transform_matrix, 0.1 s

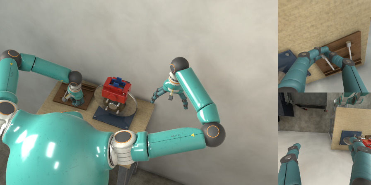R 359 -366 351, 0 0 -100, 0 100 0, 126, tips 0 -75 146, 12 74 147, -12 74 147. L 457 105 54, 15 7 -99, 47 88 13, 0, tips 0 7 144, 12 2 142, -12 -13 147. Base. Camera -690 -316 1612, 64 5 -76, 21 -97 11
right matrix: -1.000 0.000 0.002 0.359 0.000 1.000 0.000 -0.366 -0.002 0.000 -1.000 0.351; gripper: 0.126; thumb: 0.000 -0.075 0.146; index: 0.012 0.074 0.147; middle: -0.012 0.074 0.147
left matrix: -0.872 0.466 0.151 0.457 0.479 0.875 0.067 0.105 -0.101 0.131 -0.986 0.054; gripper: 0.000; thumb: 0.000 0.007 0.144; index: 0.012 0.002 0.142; middle: -0.012 -0.013 0.147
base: 0.000 0.000 0.000

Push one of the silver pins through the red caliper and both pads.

right matrix: -1.000 0.000 0.002 0.358 0.000 1.000 -0.001 -0.366 -0.002 -0.001 -1.000 0.351
left matrix: -0.872 0.465 0.151 0.444 0.479 0.875 0.068 0.106 -0.100 0.131 -0.986 0.062; thumb: 0.000 -0.016 0.132; index: 0.012 0.011 0.137; middle: -0.012 0.012 0.135
